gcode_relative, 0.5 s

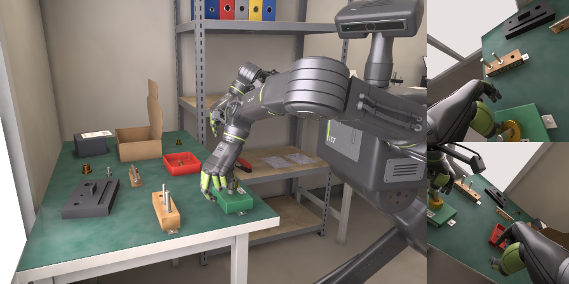R 386 -248 143, 0 1 -100, 98 19 0, 15, tips 15 26 124, 15 69 125, 6 43 74, -10 40 66, -22 39 59. L 440 12 57, -18 -9 -98, -86 -46 20, 47, tips 7 -16 124, 23 -77 125, 6 -77 125, -10 -41 66, -21 -39 59. Base. Camera 574 732 417, -15 -94 -29, -99 16 0

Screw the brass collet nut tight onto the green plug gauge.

T1 G91 G1 X0.7 Y-0.5 Z-0.4 A0.0 B0.0 C0.0 S15.1
T2 G91 G1 X-6.4 Y-22.5 Z-0.7 A0.2 B0.3 C2.4 S44.2
T2 M100 (thumb) 6.1 1.7 0.6
M100 (base) 0.3 0.4 0.0
